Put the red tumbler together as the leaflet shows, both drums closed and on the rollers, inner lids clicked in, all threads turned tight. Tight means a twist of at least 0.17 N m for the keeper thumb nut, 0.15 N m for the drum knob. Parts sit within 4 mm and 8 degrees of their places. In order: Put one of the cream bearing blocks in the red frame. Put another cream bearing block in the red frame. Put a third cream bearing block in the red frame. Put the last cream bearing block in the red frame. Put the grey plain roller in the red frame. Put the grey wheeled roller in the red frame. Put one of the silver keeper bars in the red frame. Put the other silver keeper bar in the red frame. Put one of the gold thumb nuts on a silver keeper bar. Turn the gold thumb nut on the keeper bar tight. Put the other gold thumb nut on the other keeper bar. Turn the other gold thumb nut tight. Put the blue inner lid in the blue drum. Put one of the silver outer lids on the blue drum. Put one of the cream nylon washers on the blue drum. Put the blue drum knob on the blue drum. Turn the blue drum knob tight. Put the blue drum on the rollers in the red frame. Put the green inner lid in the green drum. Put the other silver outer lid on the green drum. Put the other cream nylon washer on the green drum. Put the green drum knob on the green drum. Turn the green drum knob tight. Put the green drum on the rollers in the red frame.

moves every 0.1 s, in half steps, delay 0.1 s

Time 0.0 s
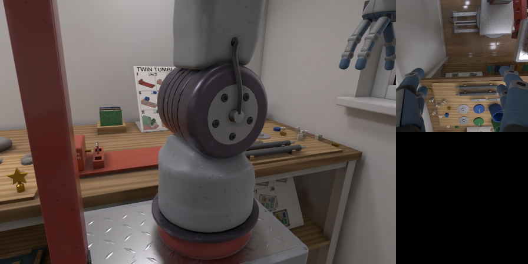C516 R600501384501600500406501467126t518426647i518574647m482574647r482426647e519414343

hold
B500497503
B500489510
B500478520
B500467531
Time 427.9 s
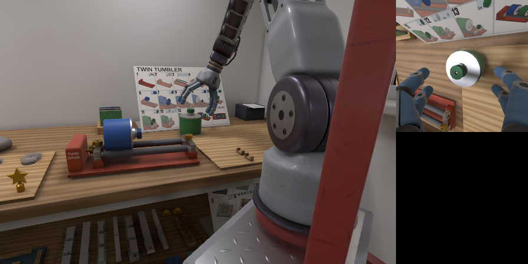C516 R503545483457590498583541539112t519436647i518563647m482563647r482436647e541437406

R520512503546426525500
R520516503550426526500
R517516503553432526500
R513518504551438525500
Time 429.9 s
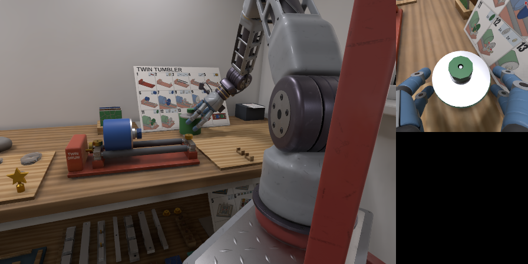C516 R498561485429571499499500600108t519438647i518562647m482561647r482438647e546448420

R499502499
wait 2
Rt500502500i500499500m500500499r500501500
Rt500506500i500496500m500496500r500504500
Rt500509500i500492500m500493500r500508500
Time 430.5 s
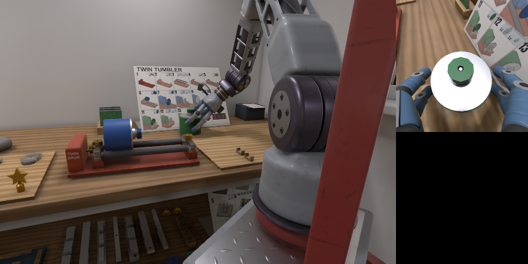C516 R498562485429571499499500600106t519439647i518561647m482561647r482439647e546449420

Rt500510500i500490500m500490500r500510500
Rt500508500i500489500m500489500r500511500
Ri500496500m500496500r500504500
Rt500499500i500496500m500496500r500504500
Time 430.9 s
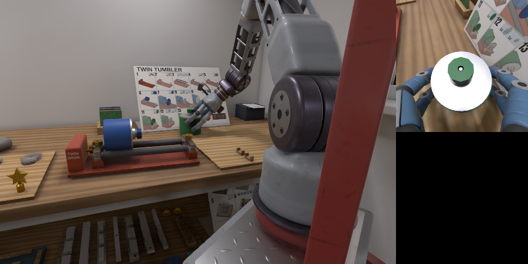C516 R498562485429571499499500600085t519450647i518550647m482551647r482450647e546448420

Rt500497500i500495500m500494500r500505500
Rt500504501i500484500m500484500r500515500
Rt500512500i500475498m500475498r500525498
R500498500t500514500i500475498m500475498r500527498
R500492500i500477497
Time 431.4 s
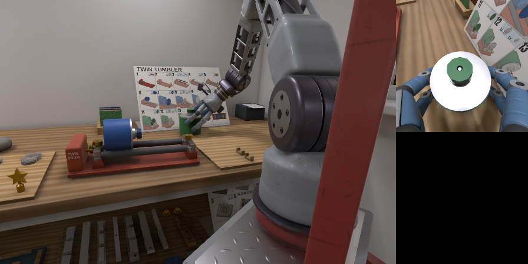C516 R498562485429571499499500600081t519449647i518547647m482547647r482450647e546449420

R500484500r500527497
R500474500
R500468497497502500500
R500462486484514499500
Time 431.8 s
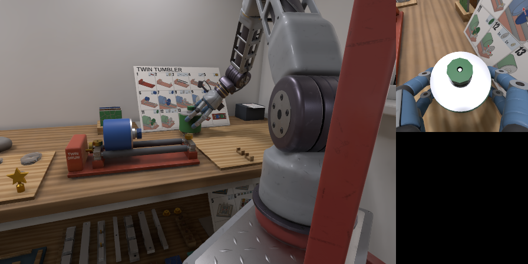C516 R498558484429571499499500600081t519450647i518547647m482547647r482451647e546447419

R500460469467528499500
R498460451449544498500
R496462438433558497500
R495466431426566495500
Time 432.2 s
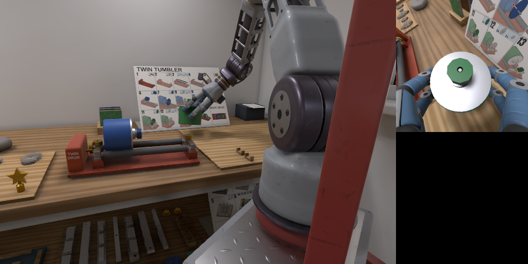C516 R497550476430571496524529593081t519450647i518547647m482547647r482451647e546441412

R496470429424566492500
R498472428424566492500
R496474427423568490500
R496476427423568490500
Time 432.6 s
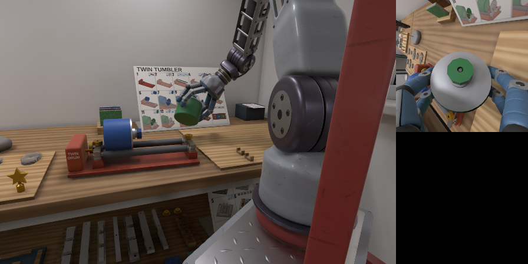C516 R496543461430571492562566541081t519450647i518547647m482547647r482451647e546433401

R495478428423568487500
R496478429423568487500
R495480428425568485500
R498484428423568484500
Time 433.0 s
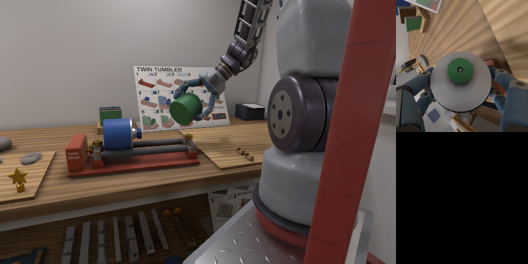C516 R495539445431571487571562466081t519450647i518547647m482547647r482451647e545426389

R496488429425566483500
R496492432430562482500
R496496438438556484500
R498504453452544486500
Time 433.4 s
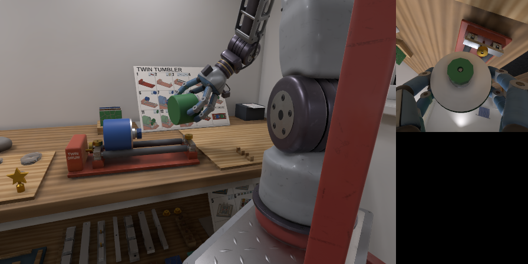C516 R494537429432571482545521413081t519450647i518547647m482547647r482451647e545422379

R498512470467528491500
R500508486484514496500
hold
hold
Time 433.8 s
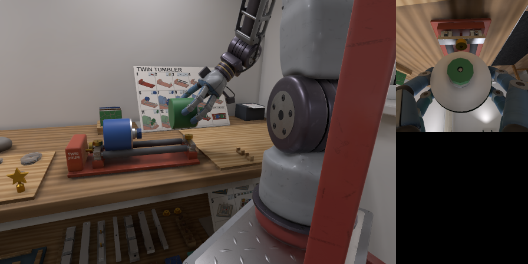C516 R494539423432571480529500404081t519450647i518547647m482547647r482451647e545421376

R499500501500498500500
hold
R497498500
R483498495
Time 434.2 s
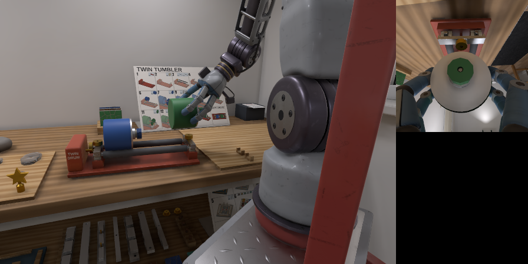C516 R494539423432571479529500404081t519450647i518547647m482547647r482451647e545421377

R466502489
R452508484499500501500
R446514481
R449524484500500503500
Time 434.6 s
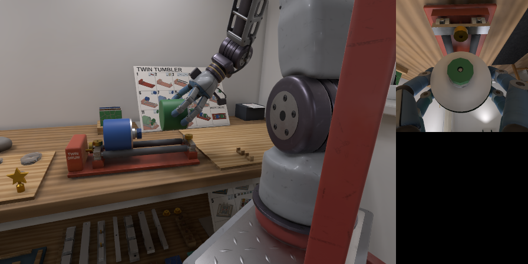C516 R486540421432570479529500404081t519450647i518547647m482547647r482451647e543422377

R457534486
R473542490
R487542493
R496532499
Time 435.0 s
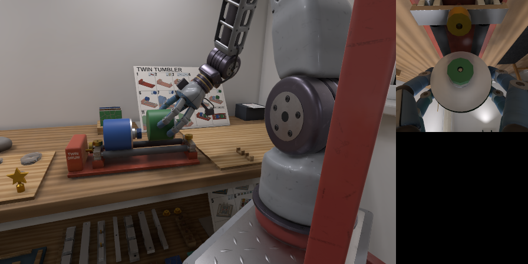C516 R478548418431570479529500404081t519450647i518547647m482547647r482451647e537424382

R500518500
R501510499
R500506500
hold
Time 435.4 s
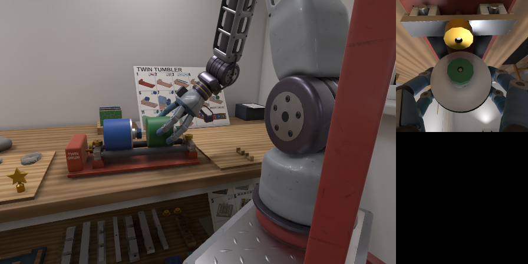C516 R477552418431570479529500404081t519450647i518547647m482547647r482451647e535426387

hold
R500500500t500509500i500482499m500482499r500520499
Rt500503500i500494500m500494500r500507500
Rt500499500i500501500m500501500r500499500
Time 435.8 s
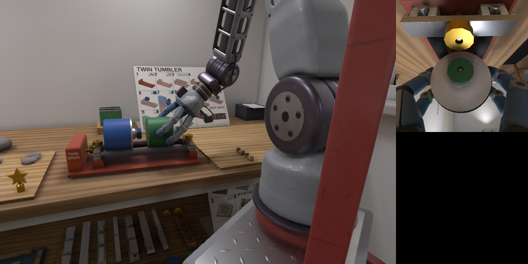C516 R477552418431569479529500404081t519450647i518547647m482548647r482451647e535426387

hold
Rt500499500r500499500
Rt500499500i500501500m500501500
Rt500497500i500503500m500503500r500497500
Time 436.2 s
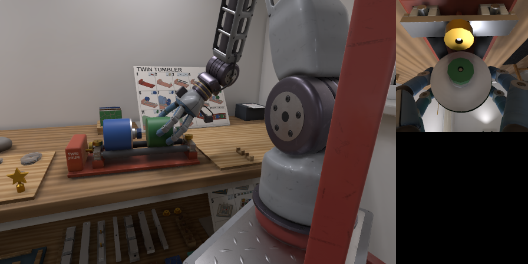C516 R477552418431570479529500404085t519448647i518549647m482549647r482449647e535426387

R501500501t500493500i500508500m500508500r500493500
R506496503t500491500i500510500m500510500r500491500
R511490503i500510500m500510500r500492500
R524474507
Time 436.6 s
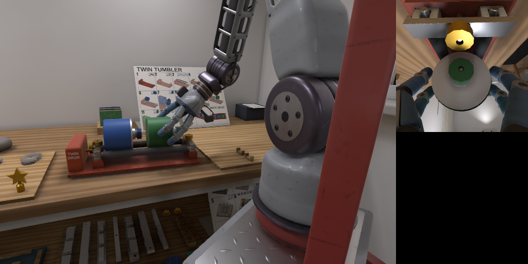C516 R478552418431570479529500404102t519440647i518558647m482558647r482441647e536426387

R538460512
R557444519
R568432522
R562438519
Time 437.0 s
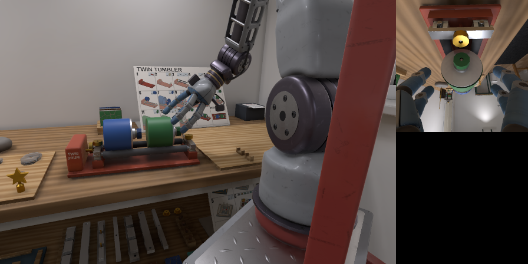C516 R488542422431570479529501404108t519438647i518562647m482562647r482438647e541423381

R545454514
R523476508
R509492503
hold
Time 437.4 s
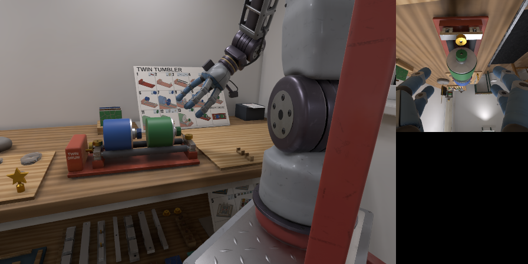C516 R496533424431570479529500404108t519438647i518562647m482562647r482438647e547420373

hold
hold
hold
hold
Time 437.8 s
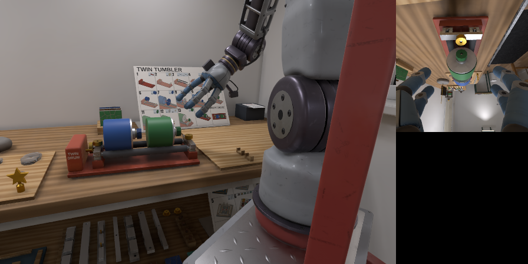C516 R496533424431570479529500404108t519438647i518562647m482562647r482438647e547420373

hold
hold
hold
hold
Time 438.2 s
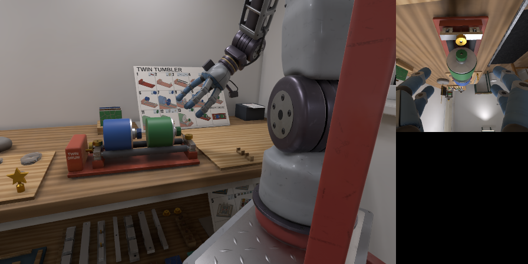C516 R496533424431570479529500404108t519438647i518562647m482562647r482438647e547420373

done
